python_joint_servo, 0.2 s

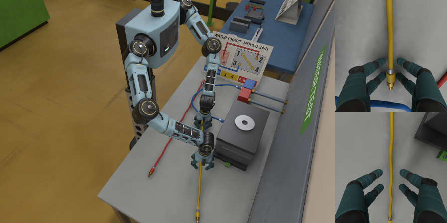R joints 58 52 -87 72 77 -62 1, 490 -360 884, 0 0 -100, 93 37 0, 34, tips 19 -25 131, 19 25 131, -19 25 131, -19 -25 131. L joints 60 -11 -113 54 73 -61 96, 386 -90 835, 0 0 -100, -94 -34 0, 22, tips 19 19 131, 19 -19 131, -19 -19 131, -19 18 131. Torso joints 864. Base. Camera 611 -926 1981, -31 56 -77, 88 47 -1
right.servo_j([1.011, 0.913, -1.525, 1.261, 1.352, -1.091, 0.019])
right.gripper.move(0.034)
right.move_thumb(0.019, -0.025, 0.131)
right.move_index(0.019, 0.025, 0.131)
right.move_middle(-0.019, 0.025, 0.131)
right.move_ring(-0.019, -0.025, 0.131)
left.servo_j([1.047, -0.193, -1.966, 0.946, 1.277, -1.063, 1.669])
left.gripper.move(0.022)
left.move_thumb(0.019, 0.019, 0.131)
left.move_index(0.019, -0.019, 0.131)
left.move_middle(-0.019, -0.019, 0.131)
left.move_ring(-0.019, 0.018, 0.131)
torso.move(0.864)
base.move(0.000, 0.000, 0.000)

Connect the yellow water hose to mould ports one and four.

right.move_index(0.019, 0.026, 0.131)
right.move_middle(-0.019, 0.026, 0.131)
left.servo_j([1.046, -0.194, -1.967, 0.942, 1.276, -1.062, 1.668])
left.gripper.move(0.014)
left.move_thumb(0.019, 0.014, 0.131)
left.move_index(0.019, -0.015, 0.131)
left.move_middle(-0.019, -0.014, 0.131)
left.move_ring(-0.019, 0.013, 0.131)
